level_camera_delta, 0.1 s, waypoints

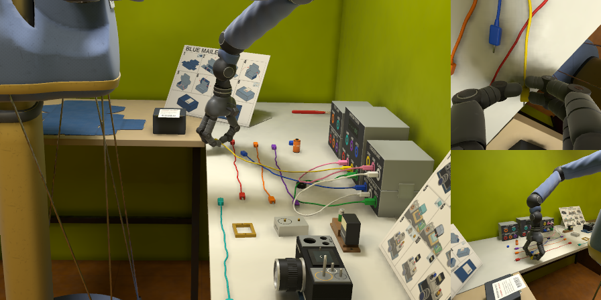R -9 612 1952, -6 99 10, -83 1 -56, 6, tips 0 -18 158, 15 7 159, -15 15 160. Base. Camera 640, 1 31 95, 100 -3 0

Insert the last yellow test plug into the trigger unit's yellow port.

R536432450501535497494t500514493i500489495m500488494 B500500501
